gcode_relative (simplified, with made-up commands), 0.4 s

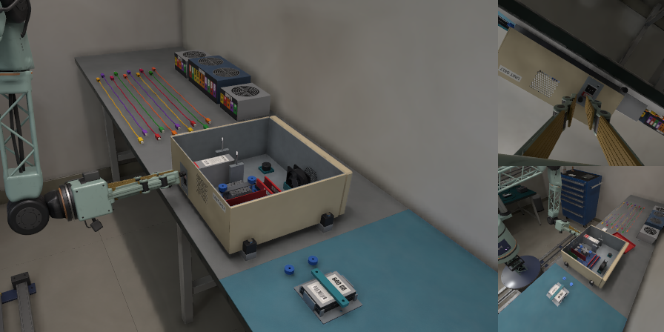R 586 499 890, 100 0 -1, 0 92 -39, 25. Base. Camera 283 -414 1512, 44 73 -52, 87 -49 5

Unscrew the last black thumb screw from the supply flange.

G91 G1 X0.2 Y-0.7 Z0.8 A0.3 B-0.4 C-0.2 S24.7
